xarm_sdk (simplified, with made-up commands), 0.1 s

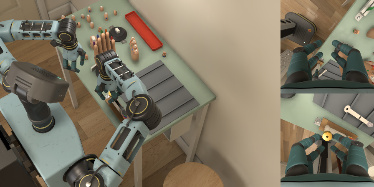R 356 145 864, -8 -4 -100, 42 -91 0, 32, tips 18 -25 130, 19 24 131, -19 17 131, -19 -15 131. L 319 335 900, 0 0 -100, 84 54 0, 23, tips 19 20 131, 19 -20 131, -19 -20 131, -19 19 131. Base. Camera -35 -615 2227, 31 43 -85, 80 -59 -1
right.set_servo_cartesian([356.5, 145.1, 863.8, -180.0, 5.1, 25.0])
right.set_gripper_position(245)
right.move_thumb(18.4, -24.8, 130.5)
right.move_index(18.6, 23.7, 130.8)
right.move_middle(-18.6, 16.6, 130.8)
right.move_ring(-18.6, -15.2, 131.3)
left.set_servo_cartesian([319.2, 334.6, 900.0, 179.8, 0.2, 122.9])
left.set_gripper_position(177)
left.move_thumb(18.6, 19.6, 131.0)
left.move_index(18.6, -19.9, 130.8)
left.move_middle(-18.6, -19.6, 131.0)
left.move_ring(-18.6, 19.4, 131.4)
base.move(0.0, 0.0, 0.0)

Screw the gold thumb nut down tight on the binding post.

right.set_servo_cartesian([356.3, 145.0, 863.8, -180.0, 5.1, 25.0])
right.set_gripper_position(238)
right.move_thumb(18.4, -22.8, 130.5)
right.move_index(18.6, 23.9, 131.1)
right.move_middle(-18.6, 22.1, 130.6)
right.move_ring(-18.6, -23.3, 131.1)
left.set_servo_cartesian([319.2, 334.6, 900.1, 179.8, 0.2, 122.9])
left.move_thumb(18.6, 19.6, 131.1)
left.move_index(18.6, -19.5, 130.9)
left.move_middle(-18.6, -19.1, 130.8)
left.move_ring(-18.6, 19.3, 131.2)
base.move(-0.2, -0.2, 0.0)
